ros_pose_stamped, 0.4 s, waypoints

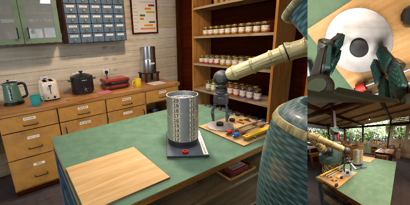R 734 -367 66, 1 1 -100, -71 -71 -1, 62. Camera -139 583 529, 83 -49 -27, -52 -85 -6
pose: {position: {x: 0.7335, y: -0.3666, z: 0.0657}, orientation: {x: -0.924, y: 0.382, z: -0.001, w: 0.004}}
gripper: {position: 0.0622}

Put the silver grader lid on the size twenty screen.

pose: {position: {x: 0.7331, y: -0.3665, z: 0.0419}, orientation: {x: -0.924, y: 0.382, z: 0.002, w: 0.004}}
